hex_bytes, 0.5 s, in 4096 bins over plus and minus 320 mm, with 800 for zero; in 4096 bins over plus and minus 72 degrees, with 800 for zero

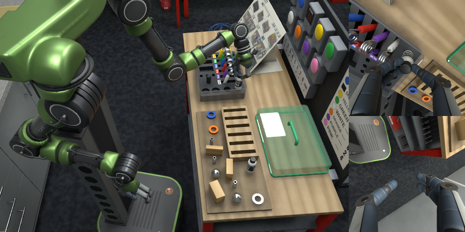R -194 1119 502, 34 94 -9, 91 -35 -24, 40, tips 0 -29 145, 12 28 146, -12 28 146. L 264 1084 1117, -4 100 6, 54 7 -84, 14, tips 0 16 144, 12 -15 147, -12 -15 146. Base. Camera 2077, -4 78 63, 100 6 0

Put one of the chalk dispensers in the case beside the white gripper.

800800800800800800AF380080080080080080080080080080080084E800800800FFF800800800800800800800800800800800800
